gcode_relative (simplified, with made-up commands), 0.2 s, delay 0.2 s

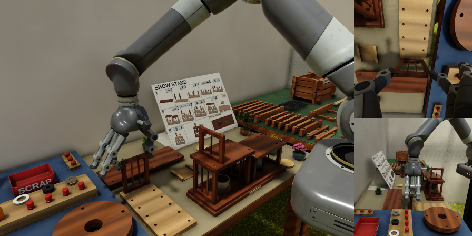R 623 162 127, 0 0 -100, 24 97 0, 85, tips 0 -58 176, 30 113 166, 0 50 178, -30 114 165. Base. Camera 61 625 524, 60 -72 -35, -78 -63 -3

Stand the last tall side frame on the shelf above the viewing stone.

G91 G1 X-4.9 Y-6.2 Z20.6 A0.0 B0.0 C-1.0 S70.7
M100 (thumb) 0.0 -1.9 -0.1
M100 (index) 0.0 -5.2 3.3
M100 (middle) 0.0 3.2 1.0
M100 (ring) 0.0 -4.3 3.2
